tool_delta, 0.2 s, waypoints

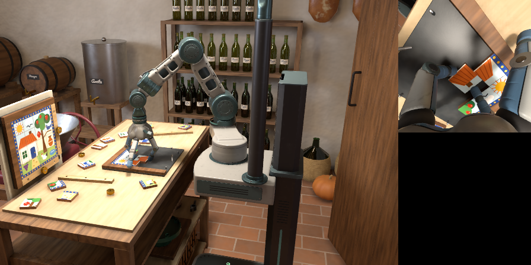R -248 652 1444, 0 100 0, -97 0 25, 49, tips 0 -36 158, 126 0 136, 0 33 157, -126 0 136. Base. Camera 1510, 0 35 94, 100 0 0

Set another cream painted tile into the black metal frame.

R501500500500500500498t500499500i500500501m500501500r501500500 B500500500
